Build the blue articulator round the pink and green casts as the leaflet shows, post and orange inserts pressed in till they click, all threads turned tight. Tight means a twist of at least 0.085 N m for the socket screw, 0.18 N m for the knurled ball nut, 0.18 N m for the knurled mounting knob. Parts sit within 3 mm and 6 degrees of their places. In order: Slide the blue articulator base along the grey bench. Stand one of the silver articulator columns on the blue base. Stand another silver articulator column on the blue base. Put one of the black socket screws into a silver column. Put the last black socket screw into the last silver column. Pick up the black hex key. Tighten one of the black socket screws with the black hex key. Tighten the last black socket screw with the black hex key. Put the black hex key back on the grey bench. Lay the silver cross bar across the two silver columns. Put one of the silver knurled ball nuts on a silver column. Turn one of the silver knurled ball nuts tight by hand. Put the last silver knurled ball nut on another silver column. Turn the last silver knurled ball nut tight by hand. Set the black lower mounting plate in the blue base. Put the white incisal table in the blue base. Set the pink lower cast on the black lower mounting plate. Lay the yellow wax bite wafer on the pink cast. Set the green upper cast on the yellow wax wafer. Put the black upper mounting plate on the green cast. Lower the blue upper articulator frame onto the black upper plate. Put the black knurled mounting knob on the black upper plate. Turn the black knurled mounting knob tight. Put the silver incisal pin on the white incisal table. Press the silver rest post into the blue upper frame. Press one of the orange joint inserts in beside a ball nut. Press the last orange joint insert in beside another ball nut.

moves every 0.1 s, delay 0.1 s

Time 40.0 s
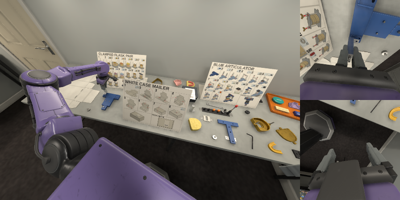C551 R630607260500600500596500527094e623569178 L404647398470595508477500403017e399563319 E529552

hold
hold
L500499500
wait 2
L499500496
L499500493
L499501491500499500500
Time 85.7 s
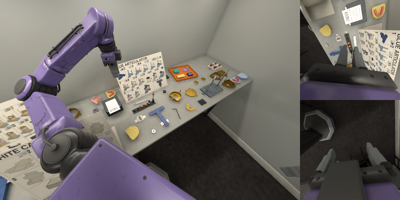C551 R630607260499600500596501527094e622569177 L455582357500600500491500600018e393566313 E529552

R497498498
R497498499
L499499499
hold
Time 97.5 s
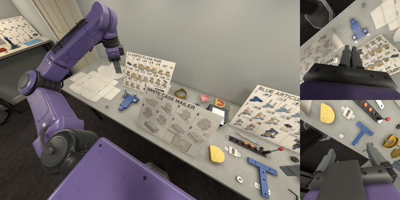C551 R630606260500600500596500527094e623569179 L460581365500600499467501595008e400563320 E529552

L519551528501482500500e510512510
L512560519501480499500e502518504
L507565513501479499500e497520500
L504567508501478499500
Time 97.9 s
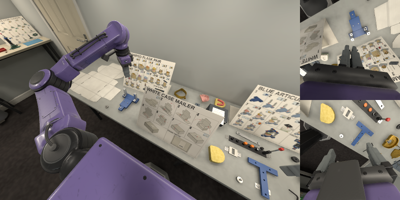C551 R630606260500600500596500527094e623569179 L466599373500600499448501585008e403567323 E529552

L503568505501477500500
L502568503501477500500
L502568501501478500500
L501568501501479500500
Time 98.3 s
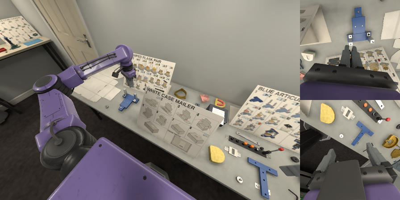C551 R630606260500600500596500527094e623569178 L467622374499600500428500569008e402572322 E529552

L500567500501481499500
L499565500501484499500
L499560500500487499500e503516501
L499549500500491500500
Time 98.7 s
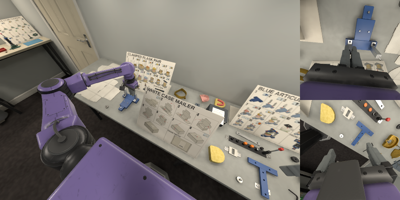C551 R630606260500600500596500527094e623569178 L467644374500600500415500553008e403577322 E529552

L500537500500494500500
L500522500
hold
hold
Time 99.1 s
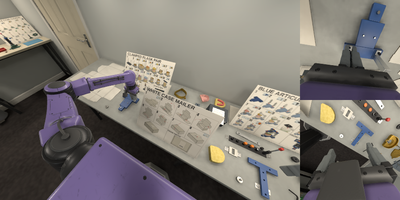C551 R630606260500600500596500527094e623569178 L467654375500600499413500549008e404579323 E529552

hold
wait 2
L500502500
L499504500
L499507500
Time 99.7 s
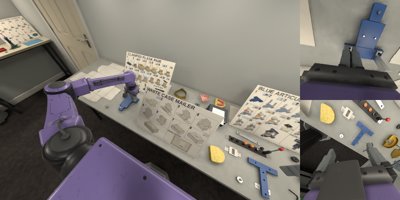C551 R630606260500600500596500527094e623569179 L467655375500600500413500549008e404580323 E529552

L500507500
L500507500
L500507500
L500507500
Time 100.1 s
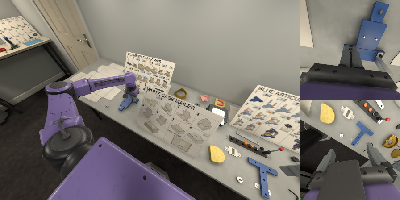C551 R630606260500600500596500527094e623569179 L467657375500600500413500549008e404580323 E529552

L500507500
L500505500
L500503500501500500500
L500500500500500500500
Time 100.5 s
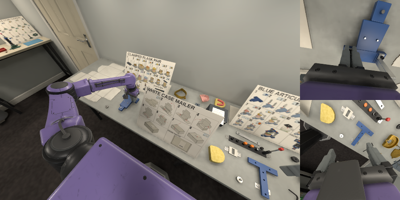C551 R630606260500600500596500527094e623569179 L467659375500600500413500549008e405581324 E529552

L500500500500500500500
hold
hold
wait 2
L500500500500500500510
